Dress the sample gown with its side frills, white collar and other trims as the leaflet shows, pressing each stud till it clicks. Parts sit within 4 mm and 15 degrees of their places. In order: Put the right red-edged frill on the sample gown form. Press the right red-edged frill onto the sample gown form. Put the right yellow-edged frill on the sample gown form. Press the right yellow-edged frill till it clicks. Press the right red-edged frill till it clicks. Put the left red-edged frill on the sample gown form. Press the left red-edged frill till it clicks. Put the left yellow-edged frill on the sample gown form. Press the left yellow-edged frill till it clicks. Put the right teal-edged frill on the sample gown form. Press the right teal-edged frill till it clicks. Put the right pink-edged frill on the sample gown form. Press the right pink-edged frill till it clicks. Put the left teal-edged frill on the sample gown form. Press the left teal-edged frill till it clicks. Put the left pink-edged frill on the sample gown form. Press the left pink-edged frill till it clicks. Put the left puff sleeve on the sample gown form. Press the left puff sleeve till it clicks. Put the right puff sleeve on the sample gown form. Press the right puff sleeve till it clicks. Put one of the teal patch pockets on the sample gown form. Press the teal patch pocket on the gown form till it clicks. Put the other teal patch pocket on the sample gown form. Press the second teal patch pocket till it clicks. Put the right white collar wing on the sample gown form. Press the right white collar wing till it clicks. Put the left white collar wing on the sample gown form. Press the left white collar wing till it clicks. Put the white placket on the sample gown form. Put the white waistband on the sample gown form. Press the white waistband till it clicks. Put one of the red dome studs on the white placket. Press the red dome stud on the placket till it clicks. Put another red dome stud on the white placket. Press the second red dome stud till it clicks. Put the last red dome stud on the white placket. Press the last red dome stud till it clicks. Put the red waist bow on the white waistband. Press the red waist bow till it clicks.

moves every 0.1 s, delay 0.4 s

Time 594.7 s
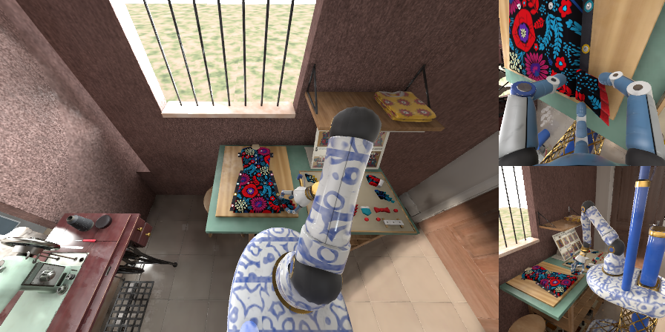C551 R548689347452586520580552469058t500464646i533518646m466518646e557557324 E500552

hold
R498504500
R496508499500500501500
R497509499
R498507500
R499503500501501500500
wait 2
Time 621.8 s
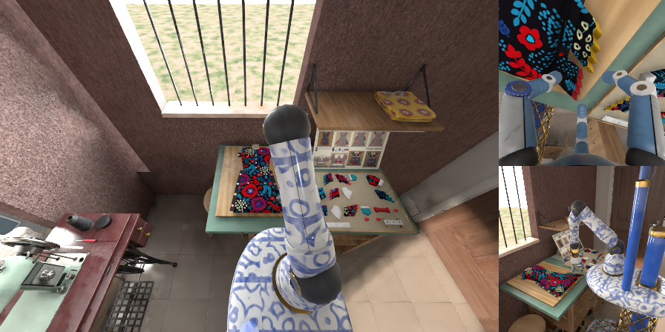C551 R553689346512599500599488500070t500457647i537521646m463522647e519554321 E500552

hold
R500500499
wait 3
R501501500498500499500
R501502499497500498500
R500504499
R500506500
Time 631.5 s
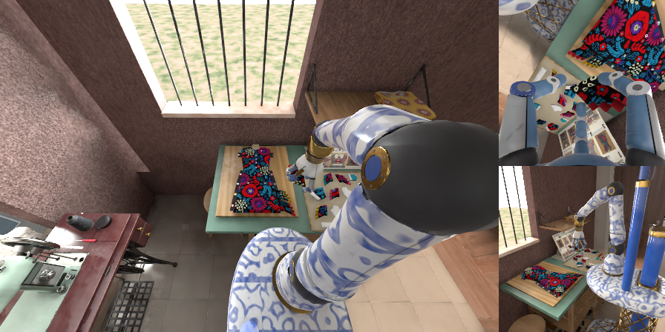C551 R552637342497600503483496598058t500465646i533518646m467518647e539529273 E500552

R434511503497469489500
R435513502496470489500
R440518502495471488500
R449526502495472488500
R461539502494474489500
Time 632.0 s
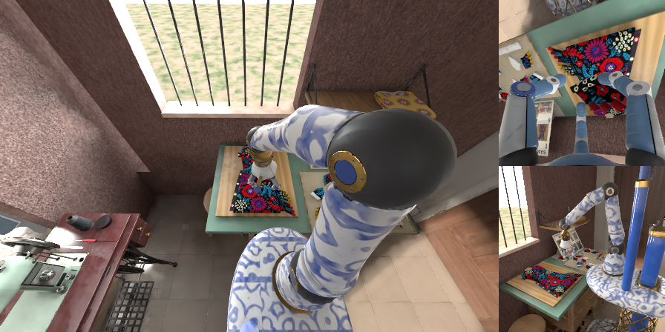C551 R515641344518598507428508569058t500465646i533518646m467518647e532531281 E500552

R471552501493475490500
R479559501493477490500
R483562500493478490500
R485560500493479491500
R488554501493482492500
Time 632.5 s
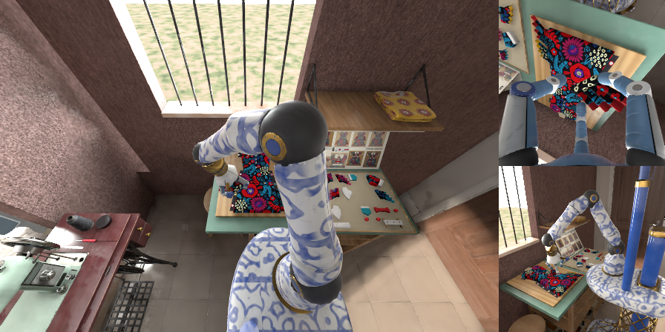C551 R487653345535593511408532523058t500465646i533518646m467518647e514542302 E500552

R492541501495487494500
R495525500497492496500
R499511500498496498500
R501503500499498500500
R501500501
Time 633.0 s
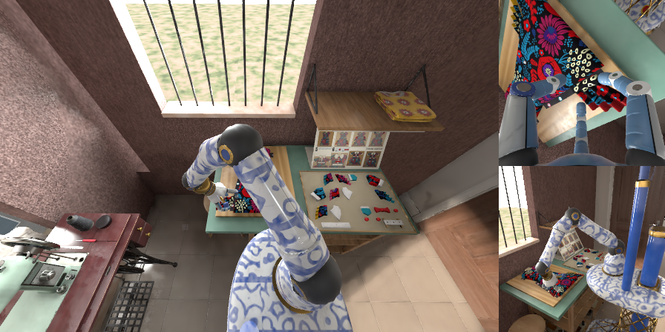C551 R477683346547587514415549482058t500465646i533518646m467518647e494565317 E500552

hold
hold
hold
hold
hold
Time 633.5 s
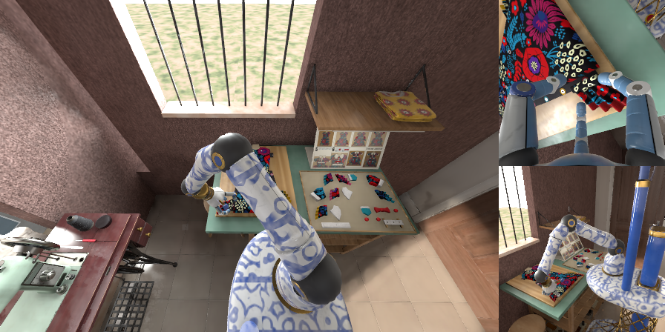C551 R476690346549586514418551473058t500465646i533518646m467518647e490571319 E500552

hold
R502504502501501499500
R504507504501501498500
R504508504501500498500
R502507502
hold
R500501500
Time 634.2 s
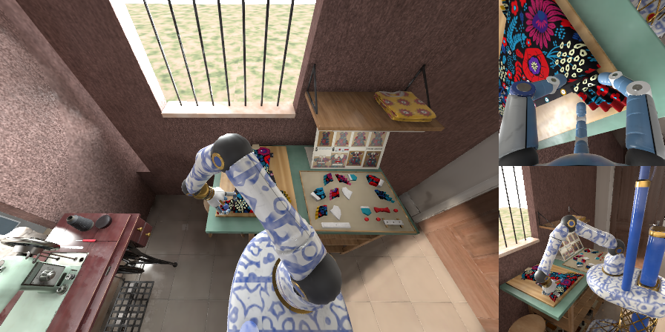C551 R476691347550586515418552474058t500465646i533518646m467518647e490572319 E500552

hold
hold
R500502500
R500503500t500498501i498500500m502500500
Rt500495501i501502500m499502500
R501499500t500493501i504503500m497503500
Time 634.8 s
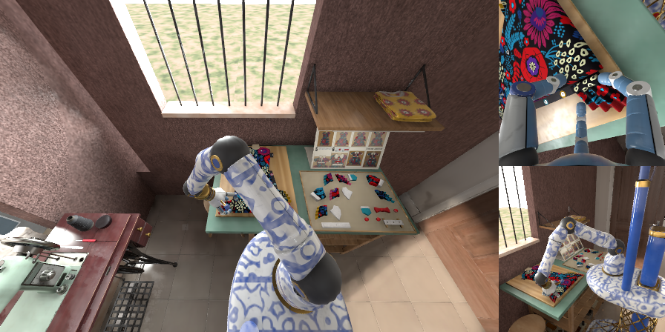C551 R477693348551585515419553475058t500465646i533518646m467518647e489574320 E500552

R501493500i504504500m497503500
R499487500500500501500m497502500
R495489498497500510500
R492494497494500519500
R491498496492500526500
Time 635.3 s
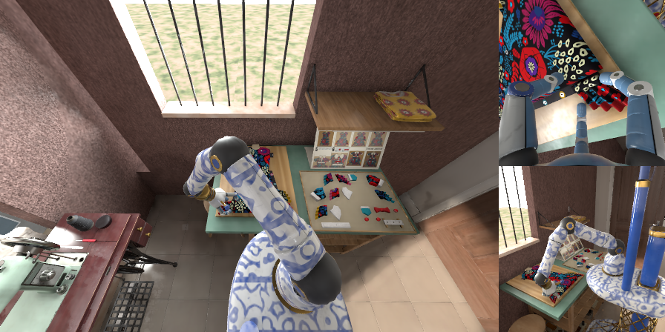C551 R477694348551585515419553474065t500459647i535520647m465520647e489575320 E500552

R489498495491500529500
R489498495491500529500
R490498497493500525500
R494501498495500517500
R497504499497500509500
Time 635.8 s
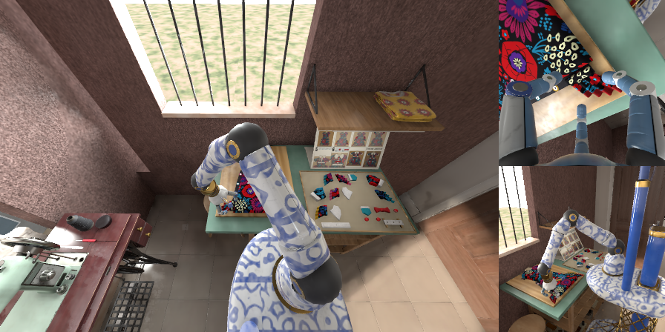C551 R473691346525596508408526471069t500458647i537522646m463521647e499566321 E500552

R499506500
R500506500
R500507500
R500508500
R500511500
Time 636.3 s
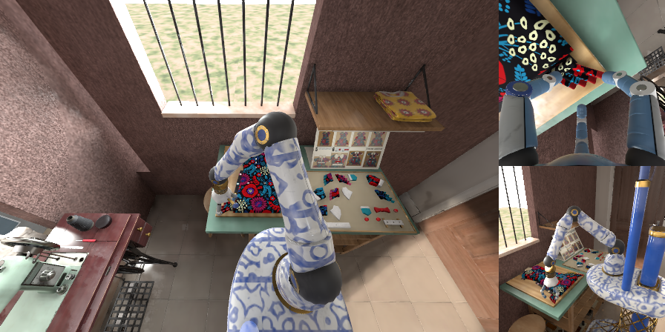C551 R469692344495600500405495470069t500458647i537522646m463521647e515562327 E500552

R500515500t500499500
R500514500
R499513499t500497502
Rt500496503
hold
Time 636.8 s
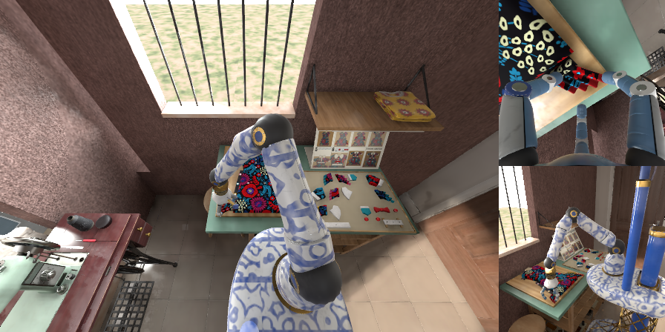C551 R469694345496600500405496470068t500459645i537522646m463521647e514565328 E500552

R500511500t500495503i501500500
R500505500499500503500t500494504
R500498499499500502500
R500492498t500494503
R501486497t500495501
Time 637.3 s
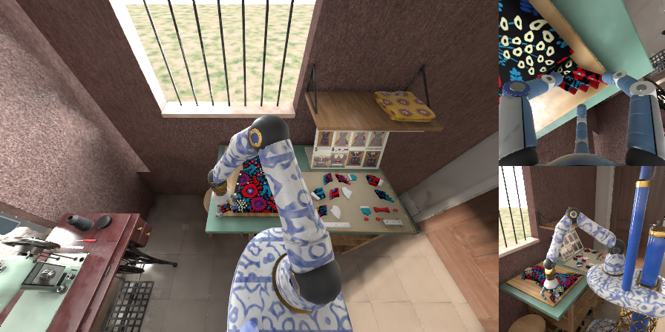C551 R469695345498600501405498470068t500459645i537522646m463521647e512565328 E500552

R501477493500499502500t500501499
R504473489501498499500t500503498
R517474490503497496500
R533479495503497494500
R550485502503498492500
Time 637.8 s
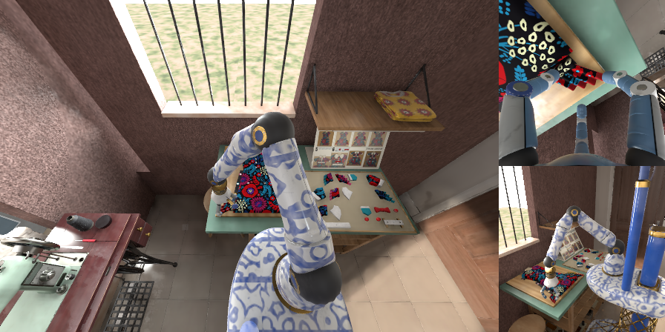C551 R469690343497600500405497470073t500453649i538522646m463521647e514562326 E500552

R560491508502499491500
R565495511502499491500e524488492
R565496511502499491500e523490493
R566495511503499491500
R566495511503499491500
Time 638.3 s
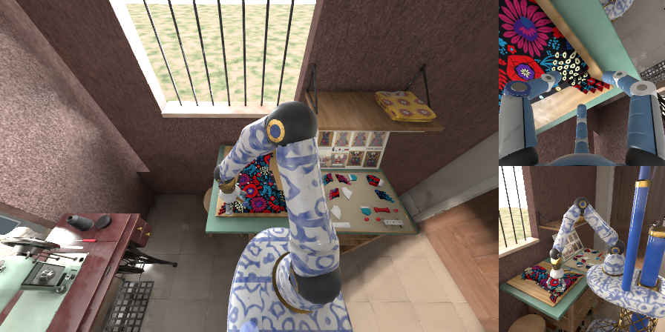C551 R485679341506600506406507466071t500456647i538522646m463521647e520550317 E500552

R566495509503499491500
R566496508502500490500
R567496506502500490500
R567497503502501491500
R566498501502501491500
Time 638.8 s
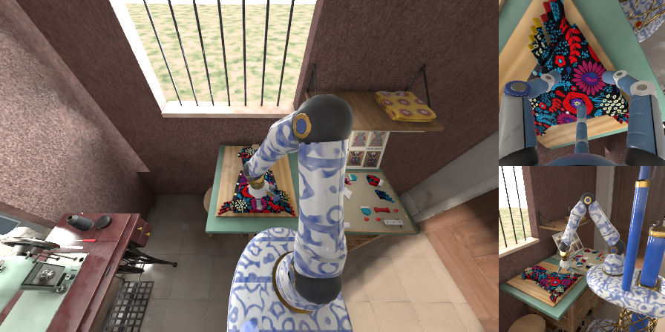C551 R519676346520598510409522465071t500456647i538522646m463521647e532544312 E500552

R567499501502501491500
R566502500502501491500
R565507497502501491500
R561516493502502491500e516515519
R556525489502502492500e524522526
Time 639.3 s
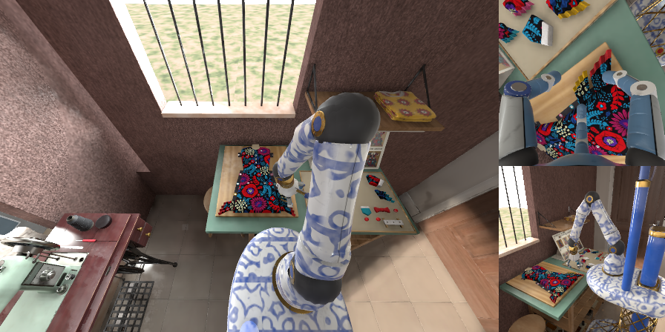C551 R554675348534593513413536466071t500456647i538522646m463521647e539542309 E500552

R550530488502502493500e532527527
R544531488502501494500
R532525491
R520516494501501498500
R509508497501501498500
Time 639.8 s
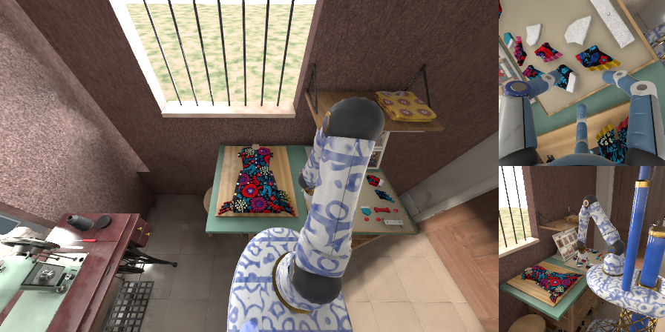C551 R586682344546588513418548470071t500456647i538522646m463521647e548548315 E500552

hold
hold
hold
hold
R500506501
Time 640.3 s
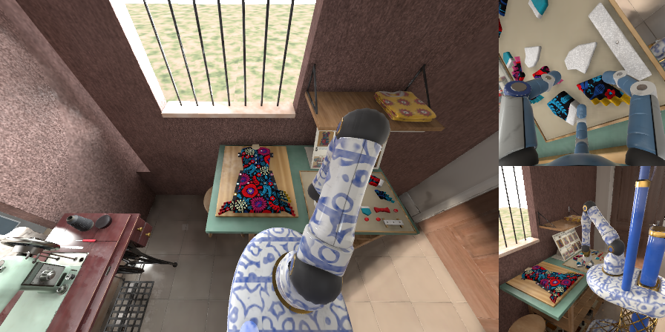C551 R598692340551585514420553472071t500456647i538522646m463521647e561558323 E500552

R500512501
R501515501
R501514501
R500509500500499501500
R500504500
R501503500500500500500m498504501
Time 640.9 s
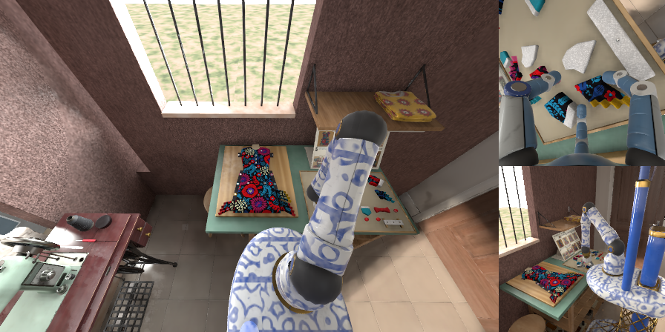C551 R598695341551585514420553472071t500456647i538522646m463521647e562560324 E500552

Rm498505501
Ri500502501m498506501
Rt500503500i498500501m502503501
R501501501t500509500i496499501m505500501
R501500501t500505500i495499500
R501500500t500505500i495498500
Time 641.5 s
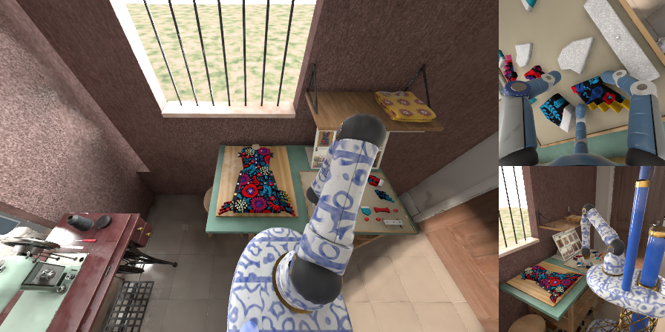C551 R598697341551585515420553472069t500456647i538521646m463518646e564563326 E500552

Rt500504500i495498500m505499500
Rt500503499i497498499m504500499
hold
hold
R500499500
R500495500i497500500
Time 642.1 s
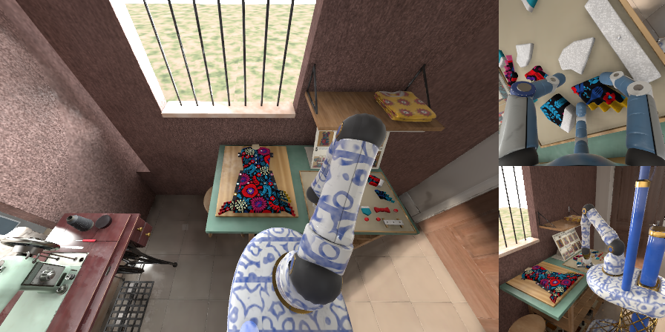C551 R598697341551585515420553472059t500464647i534519647m466518647e564563326 E500552

R500490500
R500488500
R500489500
R500493500
hold
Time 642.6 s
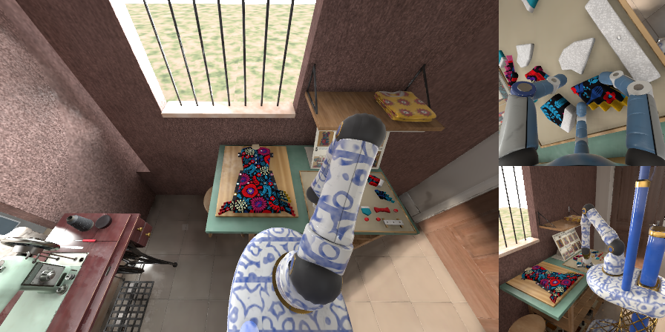C551 R598697341551585514420553472058t500465646i534518646m467518646e564563326 E500552

hold
hold
hold
hold
hold
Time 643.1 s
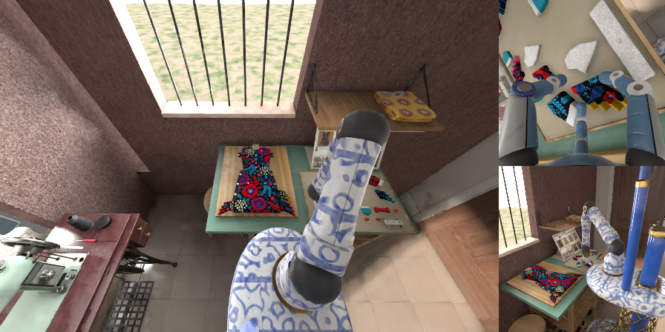C551 R598692341551585514420553472058t500465646i534518647m467518646e562559323 E500552

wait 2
R494496500
R485492501
R472485503499500501500
R460480505498500501500
R451476506498500501500
R446475507498500501500
R445477509498500501500
R444481513498500501500
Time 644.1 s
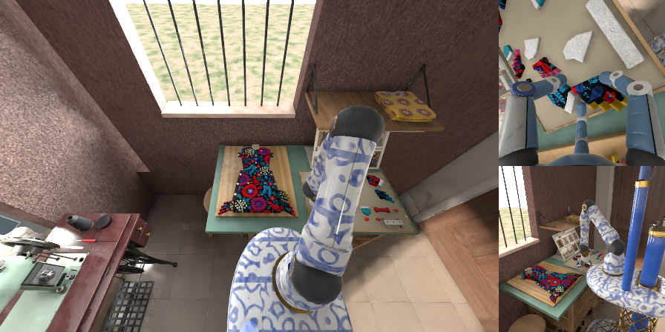C551 R590688342550585514420552471058t500465646i534518647m468518646e556555322 E500552

R443485518497500501500
R442489521497500502500
R443493521
R443495520498500501500
R441499518498500501500
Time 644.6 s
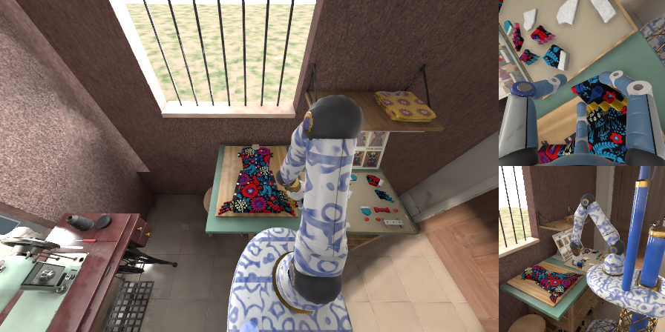C551 R562677347549586512419550470058t500465646i534518647m468518646e538546314 E500552

R441503515498500501500
R440506513
R440507512499500500500
R440508512499501500500
R440509511
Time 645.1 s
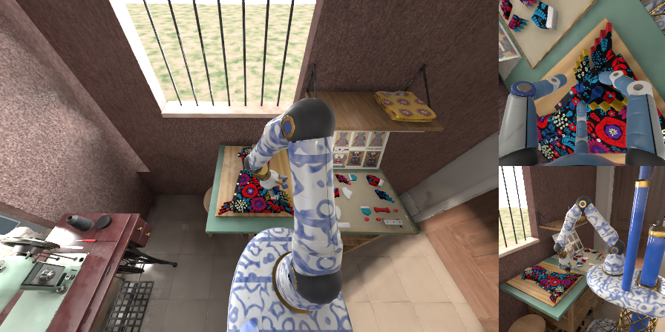C551 R532674358548587509418548468058t500465646i534518647m468518646e528549317 E500552

R442510510499500500500
R444513508
R451519505500500499500e471535510
R461523502
R474521499501500499500
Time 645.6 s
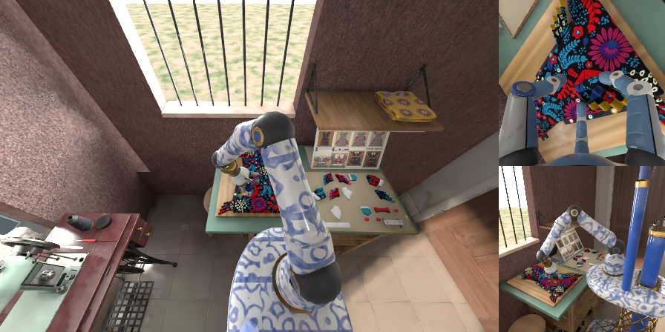C551 R501678364549587506418548468058t500465646i534518647m468518646e514561325 E500552

R485516498
R494509499
hold
hold
hold
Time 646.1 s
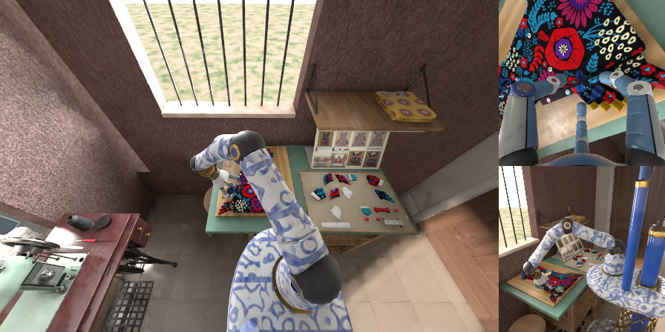C551 R481687365550586505419549468058t500465646i534518647m468518646e499578330 E500552

hold
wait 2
R503504499500502499500
R505508499501504499500
R504509499501504499500
R503508499501503500500
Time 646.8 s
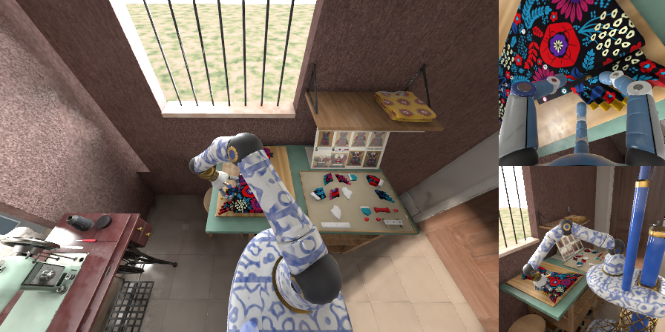C551 R479689365550586506419549468058t500465646i534518647m468518646e498580330 E500552

hold
R501501500
hold
hold
hold
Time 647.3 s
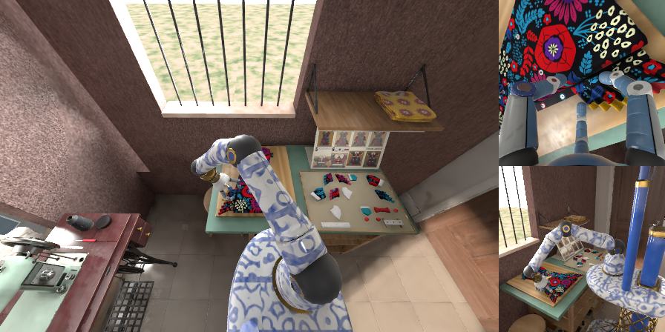C551 R481693365551586504418550473058t500465646i534518647m468518646e497582330 E500552

Rt500498500i498500499m501500500
Rt500495501i501502500m498502501
Rt500493501i502503500m496503501
Rt500494500i502503500m496503500
Rt500496500i502502500
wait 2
Ri502502500
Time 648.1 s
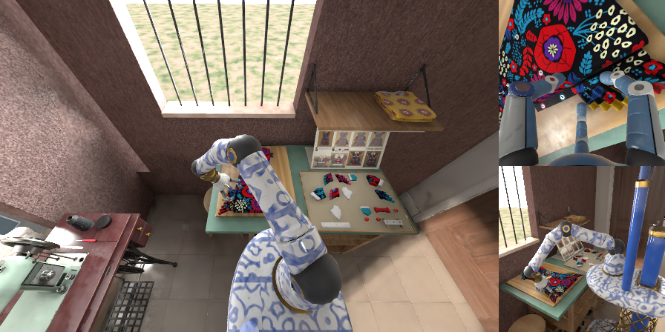C551 R481693365551586504418550473063t500461647i535520647m466520647e497582331 E500552

R500499500
R500498500
R500496500i502502500
R500495500i501500500
R500494500i500499500
R500493499499500501500
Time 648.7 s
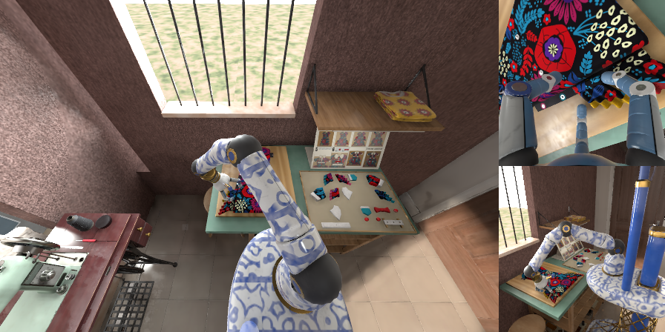C551 R481693365551586504418550473069t500457647i537521646m463521647e497582331 E500552

R497495498498500509500
R493497496498500520500i499500500
R489498494497500528500
R488497493496500532500
R488498494496501532500
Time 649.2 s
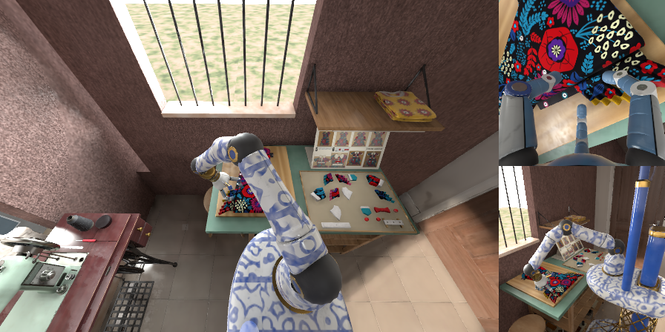C551 R480690365550587504417549472070t500457647i538521646m463521647e498580330 E500552

R490498495497501528500
R493501497498500519500
R497504499499500510500
R499506500
R500506499499500502500
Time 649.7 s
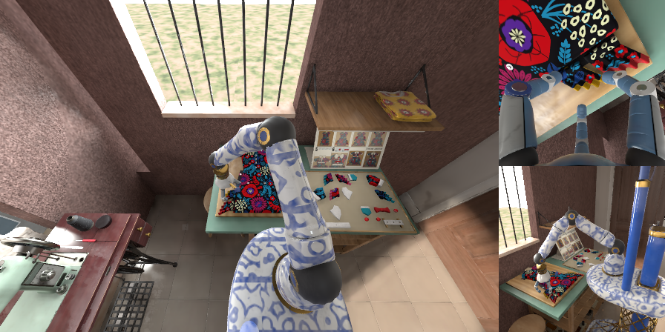C551 R473690362503600499404502472070t500457647i537522646m463522647e517569332 E500552

R500507500
R500508500
R500510500
R500514500
R499514499
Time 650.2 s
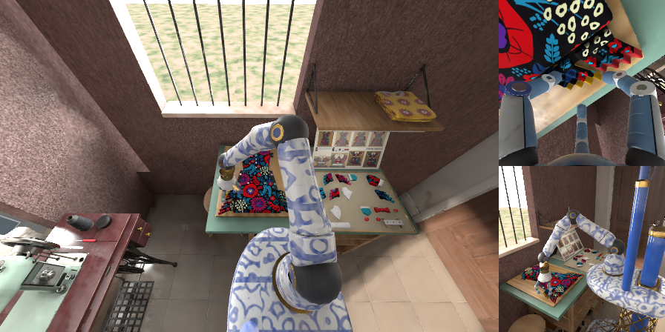C551 R472692361489599497405489471070t500457647i537522646m463522647e526570335 E500552

Rt500497502
R498512499t500496503
hold
R499511499t500495504i501500500
R499505499499500503500t500494504
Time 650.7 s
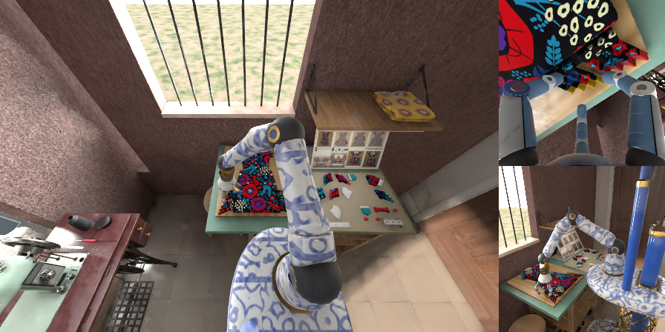C551 R472694362492600499405491471068t500460644i537522646m463522647e524571336 E500552

R500498499499500502500
R499493500t500493502
R497488500499501503500
R489480499500503504500t500500499
R478474499500505504500t500503498
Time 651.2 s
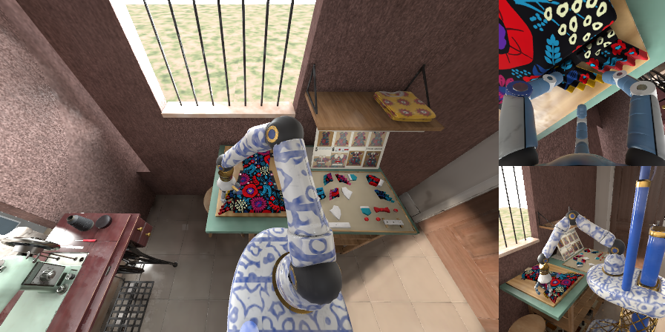C551 R472693361493600499404493471069t500458647i538522646m463522647e523571335 E500552

R467466499501508504500
R462462499501511503500t500502499
R474463498501512503500
R493468499501513504500
R522476499500513505500
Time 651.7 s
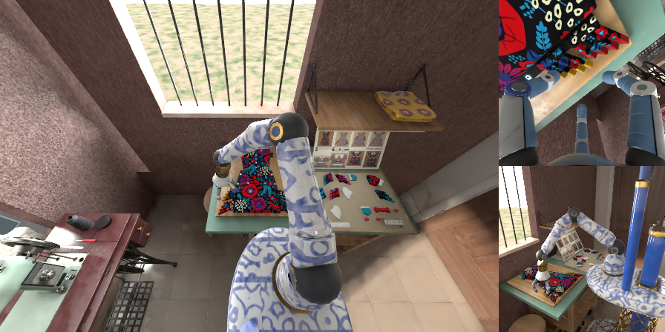C551 R465684361488599499404488476072t500455647i538522646m463522647e524567332 E500552

R545483499499514505500e538476485
R559486499499514504500e545477482
R563487499499514504500
R564488499498514504500
R565488500498514504500
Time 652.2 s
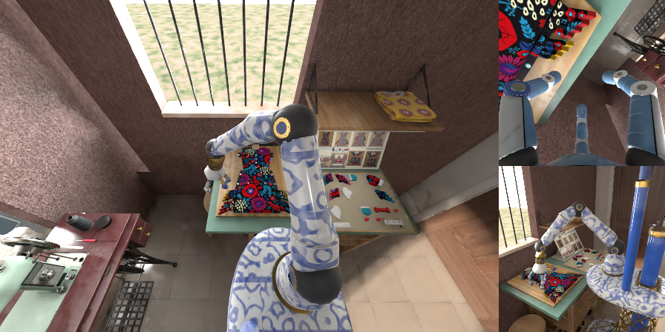C551 R462668360482598505402482499071t500456646i538522646m463522647e525556324 E500552

R565489500498513505500
R565488499498513505500
R565488499498514505500
R564488499497514505500
R564488500497514505500
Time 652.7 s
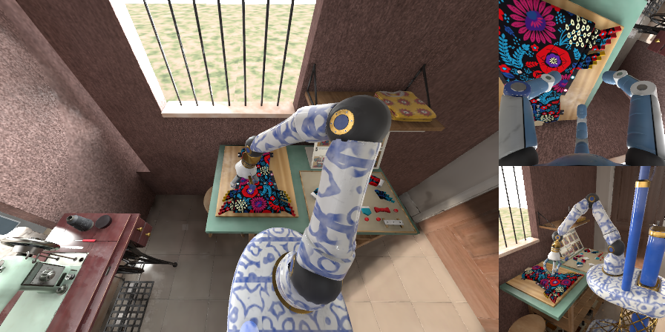C551 R495661360475597509407474524071t500456646i538522646m463522647e547545312 E500552

R565488499497513505500
R565488499497513505500
R565488499497514505500
R565488500497514505500
R565489499496513505500
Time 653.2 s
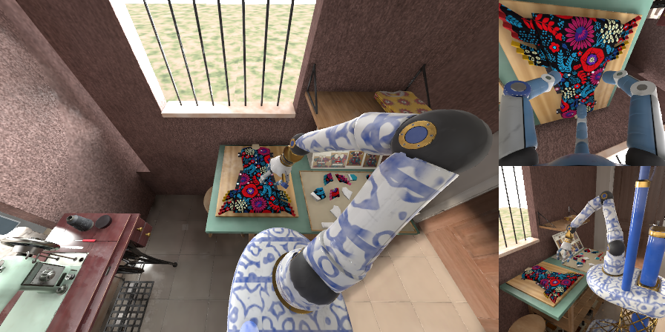C551 R528654359469594513419467548071t500456646i538522646m463522647e568541296 E500552

R565489499496513506500
R563489499496513506500
R560489499497513505500e522512489
R554490499497511505500
R541493499497508504500
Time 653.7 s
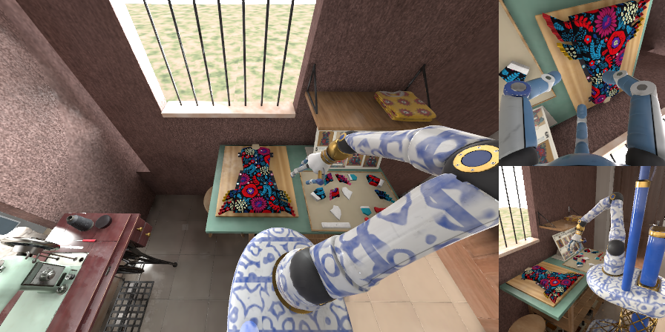C551 R562648358463591516436462567071t500456646i538522646m463522647e581543283 E500552

R526496500498505502500
R512498501499503500500
hold
hold
R500500500
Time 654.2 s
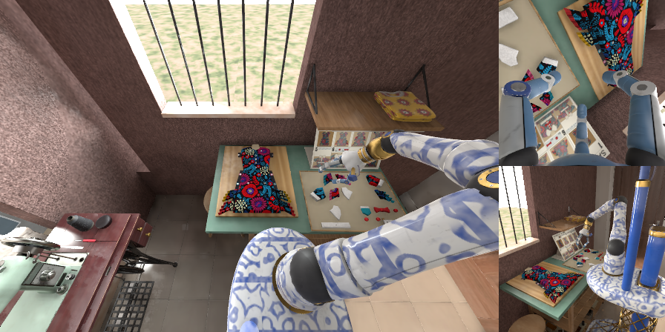C551 R588643358457588518454461580071t500456646i538522646m463522647e591550278 E500552

hold
B502494500
B504483499
B507470499
B510460499
B513452499
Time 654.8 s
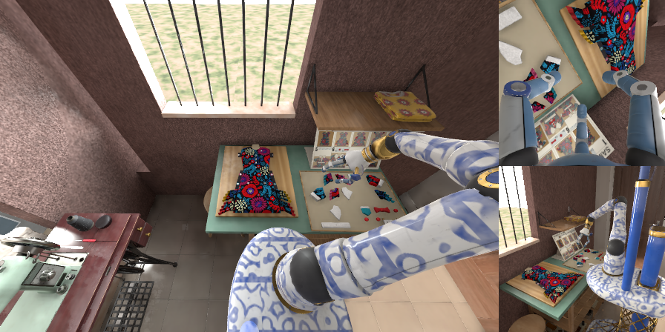C551 R590643358458589519455462581071t500456646i538522646m463522647e592550278 E500552

B514447498
B515444498
B514446498
B513450498
B510458498
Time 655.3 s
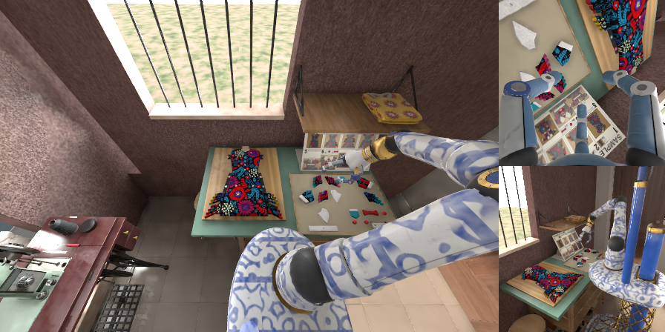C551 R590643358458589519455462581071t500456646i538522646m463522647e590550277 E500552

B507470499
B504484500
hold
hold
hold
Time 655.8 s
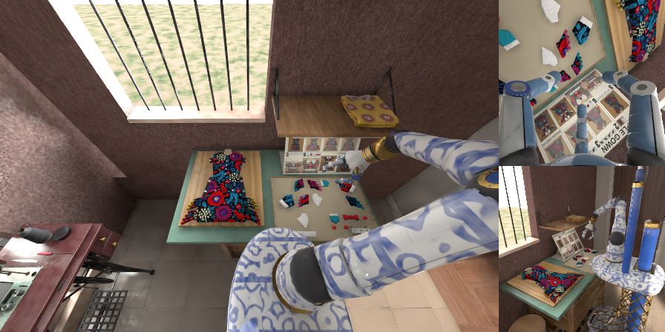C551 R590643358458589519455462581071t500456646i538522646m463522647e590550277 E500552

hold
hold
hold
R505505499499501500500
R511512499499502501500
